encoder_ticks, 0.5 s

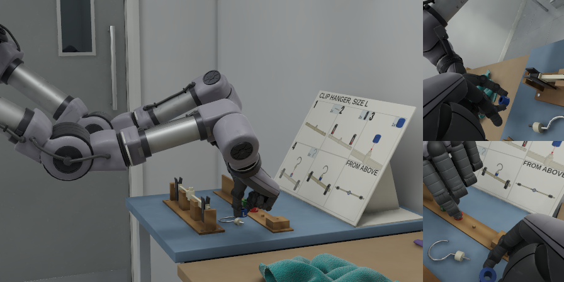R joints 49 -15 56 23 -82 -15, 652 -4 877, -28 31 -91, 82 57 -6, 5, tips 14 32 124, 22 60 126, 5 44 69, -11 40 61, -27 38 56. L joints 46 -1 70 50 -96 -91, 657 104 919, 36 -25 -90, 19 96 -19, 14, tips 15 -26 125, 22 -67 125, 5 -44 74, -11 -40 66, -27 -38 59. Torso joints 408. Base. Camera 567 -1336 1263, 1 98 -17, 100 -1 0
2605,1882,2683,2315,1113,1874,5,14,32,124,22,60,126,5,44,69,-11,40,61,-27,38,56,2573,2032,2849,2618,951,1014,14,15,-26,125,22,-67,125,5,-44,74,-11,-40,66,-27,-38,59,408,0,0,2048

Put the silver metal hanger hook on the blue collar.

2631,1896,2671,2333,1092,1876,0,17,38,123,22,54,124,5,44,67,-11,41,59,-27,39,54,2559,2057,2834,2666,964,944,14,15,-26,125,22,-66,125,5,-44,74,-11,-40,66,-27,-37,59,408,0,0,2048
